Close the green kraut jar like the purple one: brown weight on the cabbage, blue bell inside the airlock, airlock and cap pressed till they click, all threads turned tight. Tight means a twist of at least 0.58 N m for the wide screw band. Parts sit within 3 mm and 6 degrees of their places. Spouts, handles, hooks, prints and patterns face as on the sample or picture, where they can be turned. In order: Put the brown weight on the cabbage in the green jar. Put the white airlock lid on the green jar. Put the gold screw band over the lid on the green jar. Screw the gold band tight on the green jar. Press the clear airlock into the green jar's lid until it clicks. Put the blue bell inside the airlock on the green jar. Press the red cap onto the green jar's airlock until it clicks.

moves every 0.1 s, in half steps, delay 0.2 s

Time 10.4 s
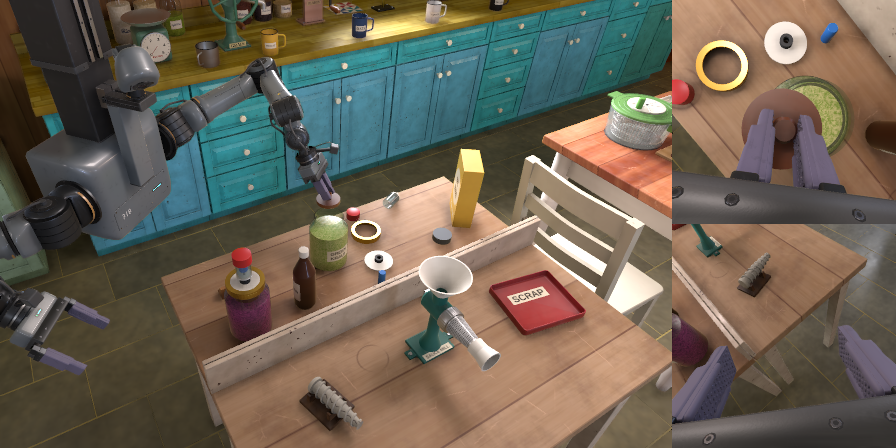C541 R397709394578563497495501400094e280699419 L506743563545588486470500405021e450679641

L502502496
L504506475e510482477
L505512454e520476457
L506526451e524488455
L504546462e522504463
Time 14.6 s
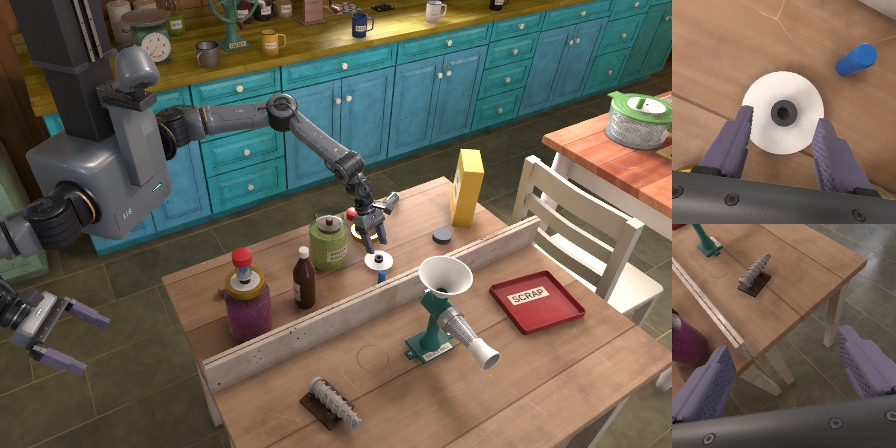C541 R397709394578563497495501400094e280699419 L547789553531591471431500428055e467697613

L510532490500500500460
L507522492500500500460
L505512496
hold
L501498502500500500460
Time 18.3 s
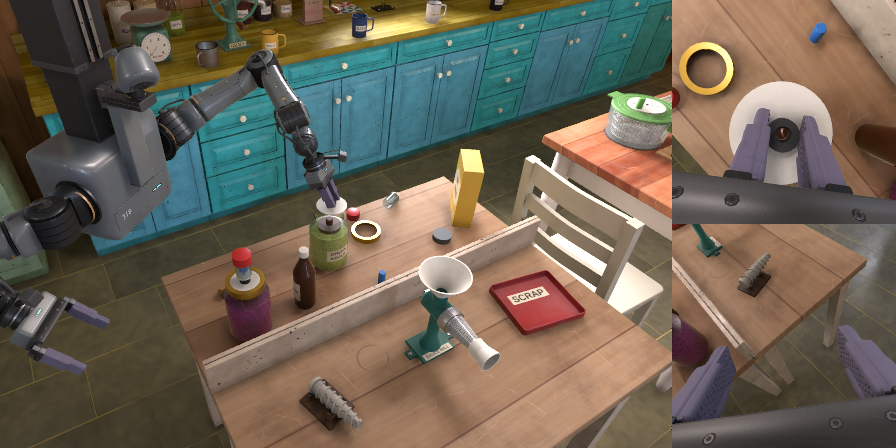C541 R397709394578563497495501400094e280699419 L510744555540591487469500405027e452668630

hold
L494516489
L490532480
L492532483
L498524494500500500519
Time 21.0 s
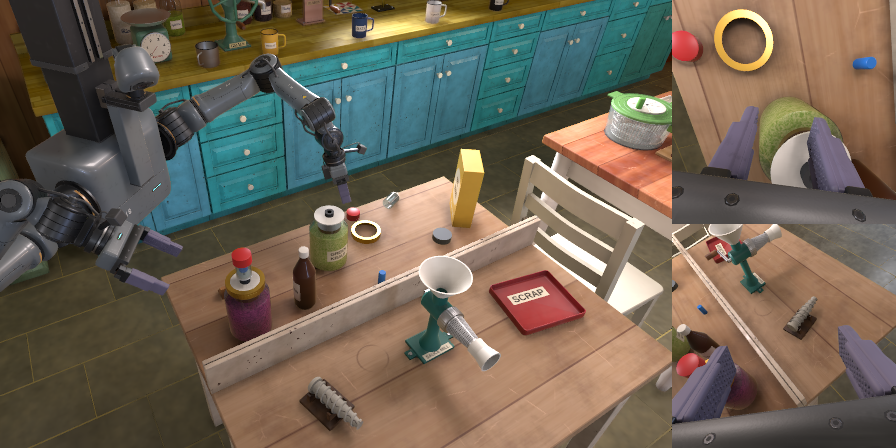C541 R432686425582558501500502400094e329693393 L519747568524597495517491402046e455671627

R567458560502496496500e576446505 L534548532497470512500
R576454568501496494500e578434514 L539558536498466514500
R576456571501496494500e570428523 L538564534498464514500
R572462573501496494500e559426528 L536572535498464514500
R571466574501496494500e557432532 L536580535500464513500
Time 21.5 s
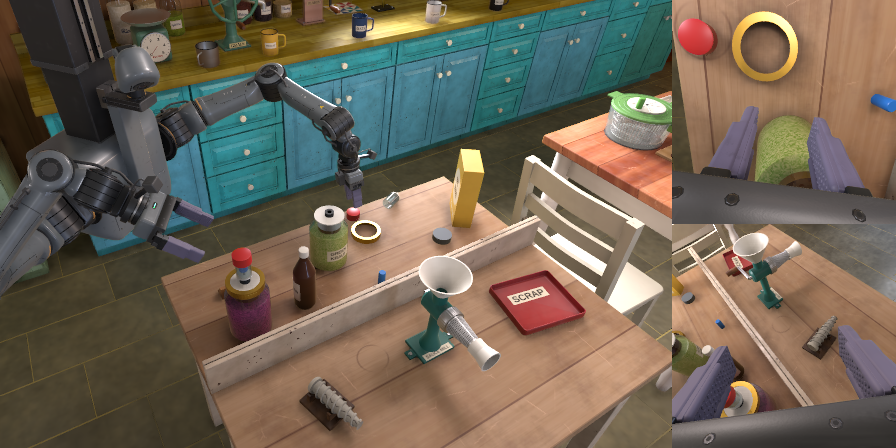C541 R448676440583555504504502400094e346680394 L528758575514599498543492410046e460676622

R573470578501496494500e566444535 L536584535500466513500
R573476580500496493500e574458539 L534584532500468513500
R571484584501494492500e574468539 L528568524502474509500
R568494587501494492500e571474542 L519550516501482504500
R563506590501494492500 L510524510
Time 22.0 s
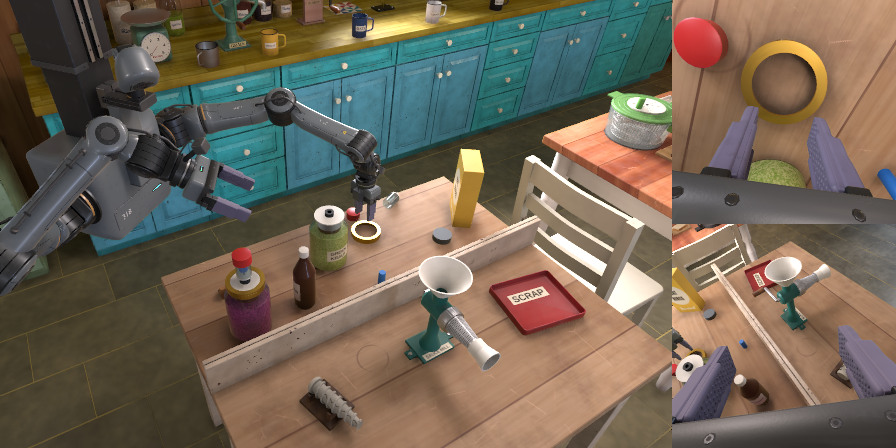C541 R468668461586551507507502400094e364663404 L537780585501600500570499428046e467690608

R558518594501494492500 L502508506500498500500
R551530592501494492500
R544542589500494493500
R535554586501494492500
R527566582501494492500e551512534
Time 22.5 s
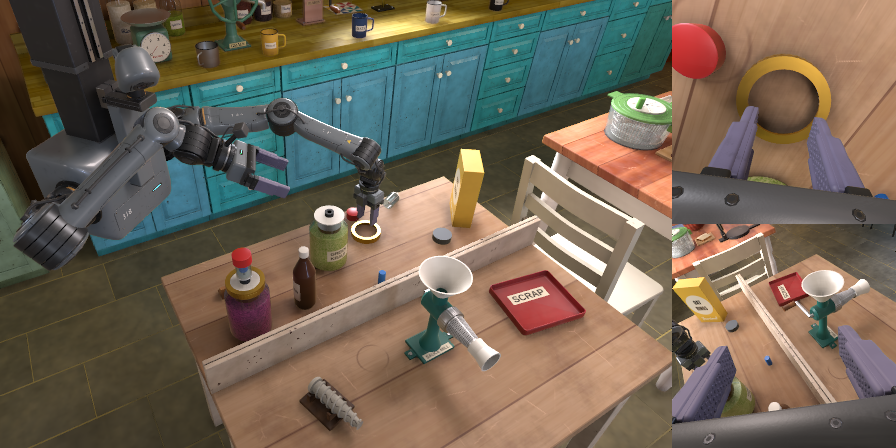C541 R484672487588545513513502401094e384658416 L539785586500600500574500432046e468696603

R518574577500494493500
R511578572500494493500
R505586566502496493500
R500588563502496493500
R493592558501494494500
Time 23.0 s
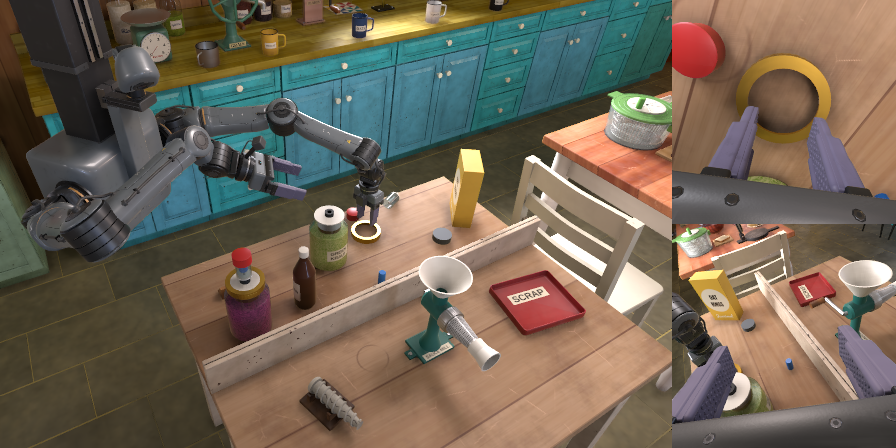C541 R490692508591539517518502402094e399662426 L539785586500600500574500432046e468696603

R490596553499494496500e539540526
R487596550501496494500e538538531
R483596548501496494500
R481598544501496494500
R481598542499496496500
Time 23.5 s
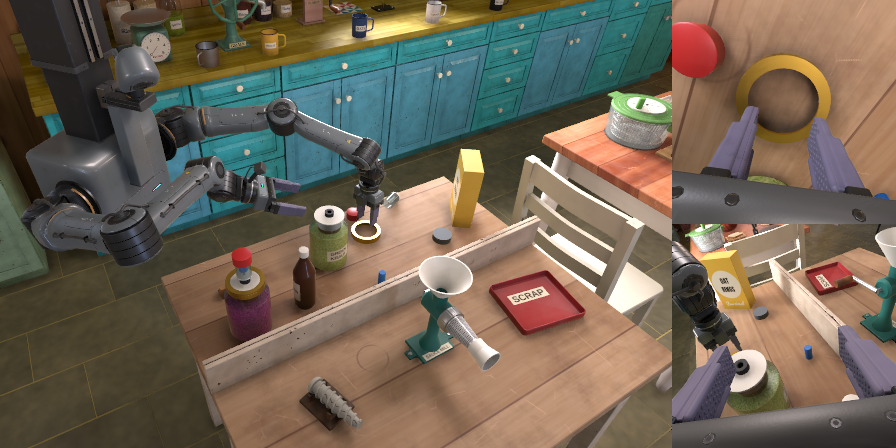C541 R487718524592533521522502403094e411673434 L539785586500600500574500432046e468696603

R478598541499496496500e528532537
R478598541501496494500e527514550
R480598543501496494500e528504567
R481598542e529500586
R491594542500496497500e528500597
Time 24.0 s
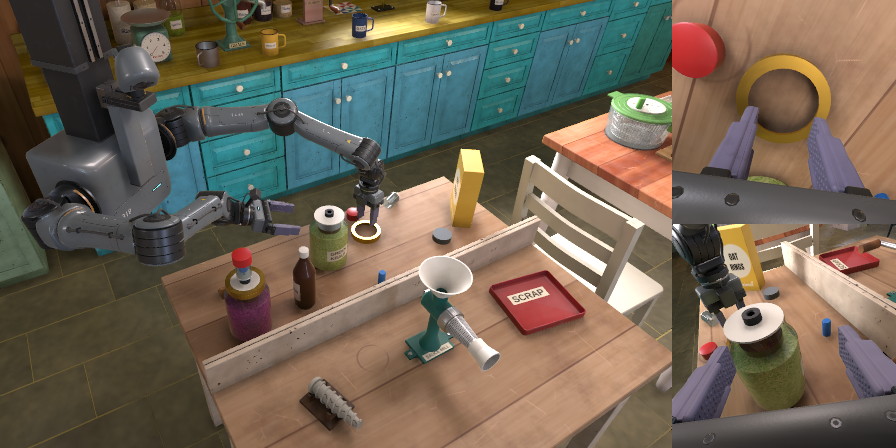C541 R482745535593529525526501403094e419684444 L539785586500600500574500432046e468696603

R503588540501496494500e524510602
R517566532e515516576
R525538524
R520516510
hold
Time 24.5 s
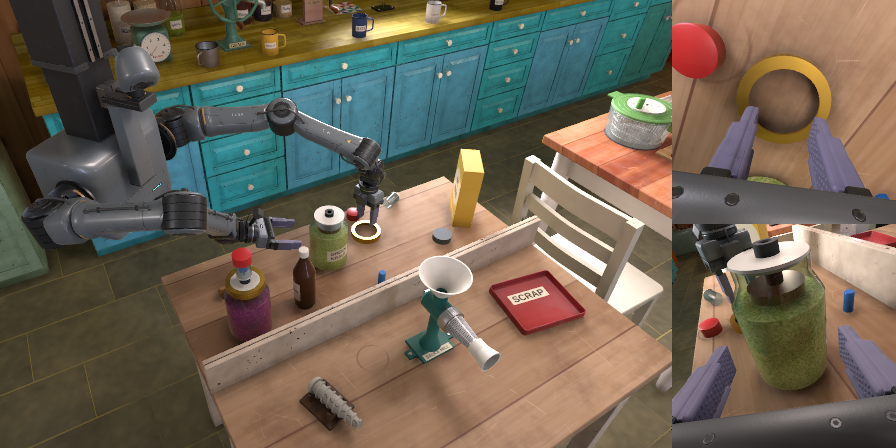C541 R482767546593525527528500404094e426686469 L539785586500600500574500432046e468696603

hold
hold
hold
hold
R518506504 L501520502
R536512511e502512509 L501540502
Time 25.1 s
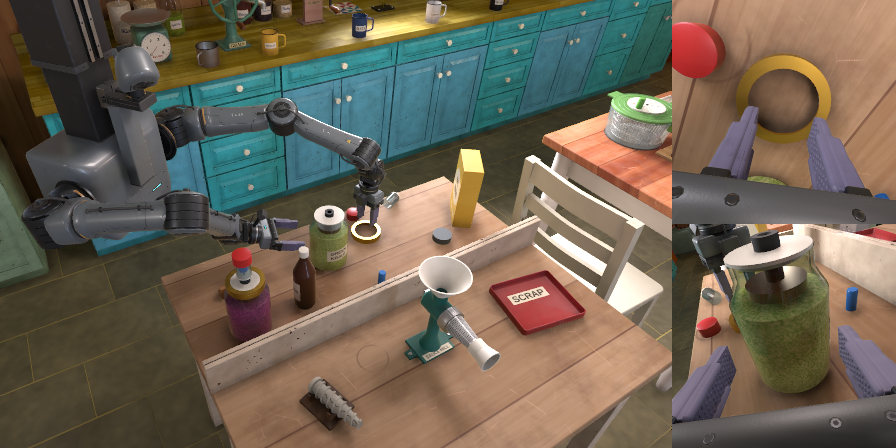C541 R484768546593526527528500404094e426688470 L539785586500600500574500432046e468696603

R542512513e505528506 L501548502
R541512512e503530498 L500544500
R532508509e502524496 L500534500
R519506506e501516494 L500522500500500500516
R511504504e501514494 L500510500
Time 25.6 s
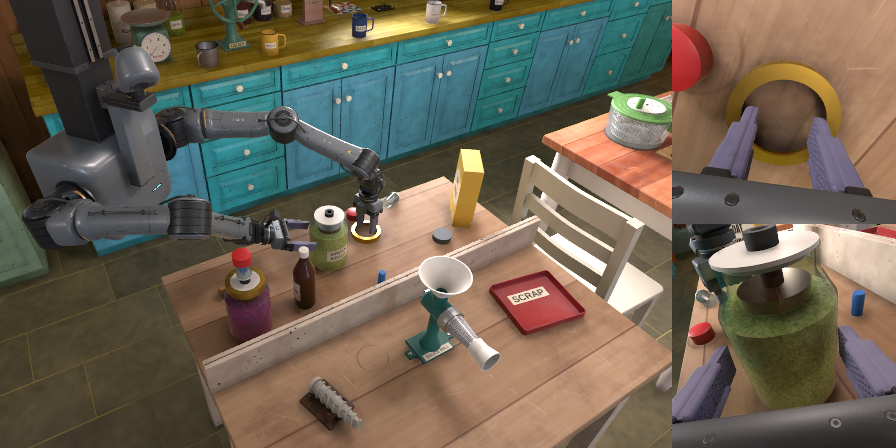C541 R494771549593526527528500404094e427693472 L539795586500600500574500432046e469702601

Re500512490 L500506500
hold
R502500499
hold
hold
